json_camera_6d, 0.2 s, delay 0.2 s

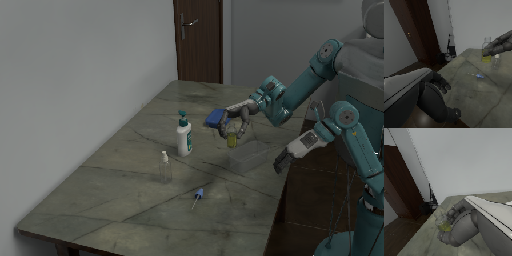R 124 20 1337, -20 85 -49, -96 -9 25, 25, tips 15 26 124, 21 65 126, 4 66 124. L 278 106 1275, -27 62 74, 77 -32 55, 50, tips 15 -15 124, 21 -79 125, 4 -80 125. Camera 866, -4 -89 -46
{"right": {"position": [0.124, 0.020, 1.337], "rotation": [-0.168, -0.523, -0.836, -0.965, -0.087, 0.248], "gripper": 0.025, "thumb": [0.015, 0.026, 0.124], "index": [0.021, 0.065, 0.126], "middle": [0.004, 0.066, 0.124]}, "left": {"position": [0.278, 0.106, 1.275], "rotation": [-0.578, -0.715, 0.394, 0.771, -0.321, 0.550], "gripper": 0.050, "thumb": [0.015, -0.015, 0.124], "index": [0.021, -0.079, 0.125], "middle": [0.004, -0.080, 0.125]}}

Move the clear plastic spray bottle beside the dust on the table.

{"right": {"position": [0.154, 0.112, 1.346], "rotation": [-0.167, -0.523, -0.836, -0.966, -0.084, 0.245], "gripper": 0.010, "thumb": [0.016, 0.041, 0.120], "index": [0.020, 0.054, 0.123], "middle": [0.004, 0.062, 0.123]}, "left": {"position": [0.278, 0.106, 1.275], "rotation": [-0.577, -0.715, 0.394, 0.772, -0.320, 0.550], "gripper": 0.050, "thumb": [0.015, -0.014, 0.124], "index": [0.021, -0.079, 0.125], "middle": [0.004, -0.080, 0.125]}}
